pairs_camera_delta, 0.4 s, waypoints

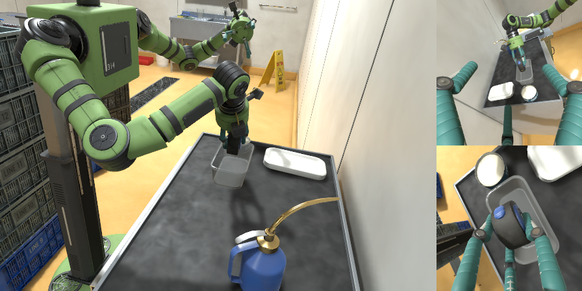R 40 -20 830, 6 53 85, 97 18 -17, 46. L 80 -350 1004, -6 63 -78, -99 -10 -1, 102. Camera 1448, 8 -87 -48

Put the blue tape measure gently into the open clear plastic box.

R: position x=-3 y=+48 z=+25 rotation rx=+0.4 ry=-0.1 rz=+0.2 grip=-9 | L: position x=+0 y=+0 z=+0
